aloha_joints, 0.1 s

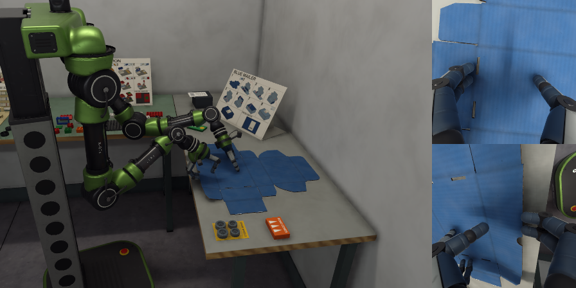R joints -20 -11 126 -30 -68 -147, 478 -155 827, 26 -7 -96, -93 25 -27, 48, tips 0 -31 130, 12 33 131, -12 33 131. L joints -24 27 80 34 -77 93, 647 -86 821, 42 -7 -90, -23 -97 -4, 99, tips 0 58 145, 12 -57 147, -12 -60 145. Torso joints 540. Base. Camera -28 -1274 1613, 39 80 -46, 91 -42 4
[-0.427, 0.463, 1.393, 0.589, -1.351, 1.616, 0.79, 0.000, 0.058, 0.145, 0.012, -0.057, 0.147, -0.012, -0.060, 0.145, -0.341, -0.184, 2.205, -0.523, -1.192, -2.561, 0.38, 0.000, -0.031, 0.130, 0.012, 0.033, 0.131, -0.012, 0.033, 0.131, 0.540, 0.000, 0.000, 0.000]

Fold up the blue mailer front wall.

[-0.429, 0.461, 1.343, 0.581, -1.330, 1.596, 0.77, 0.000, 0.057, 0.146, 0.012, -0.057, 0.147, -0.012, -0.057, 0.147, -0.321, -0.142, 2.218, -0.501, -1.228, -2.604, 0.25, 0.000, -0.031, 0.129, 0.012, 0.025, 0.129, -0.012, 0.024, 0.128, 0.538, 0.000, 0.000, 0.000]
